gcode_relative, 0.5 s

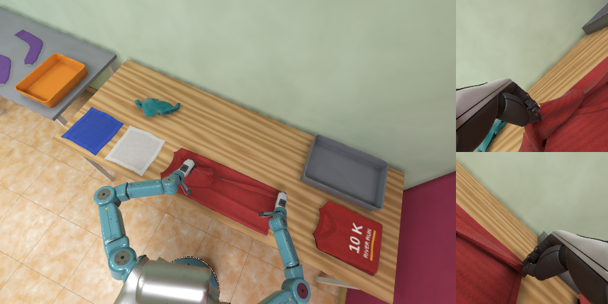R 709 -249 53, 41 1 -91, 91 2 41, 0, tips 15 38 125, 22 49 125, 4 47 124. L 623 253 116, 40 1 -92, -92 -2 -40, 0, tips 15 -40 125, 22 -52 126, 4 -50 126. Base. Camera 237 -47 1296, 43 13 -90, 44 -90 8

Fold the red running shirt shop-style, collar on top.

T1 G91 G1 X-4.4 Y-0.3 Z-3.9
T2 G91 G1 X-15.4 Y1.4 Z-21.5 A0.0 B0.0 C0.0 S0.5
